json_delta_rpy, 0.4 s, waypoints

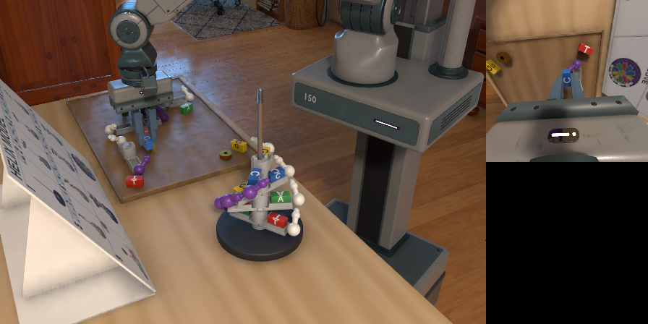R 569 -176 84, 0 0 -100, 94 -35 0, 14. Camera 1116 574 598, -63 -57 -54, -67 75 -1

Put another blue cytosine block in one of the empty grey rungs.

{"arm": {"position": {"x": 15.8, "y": -28.3, "z": -9.8}, "rotation": {"roll": 0.0, "pitch": -0.1, "yaw": -0.6}, "grip": 0.00}}
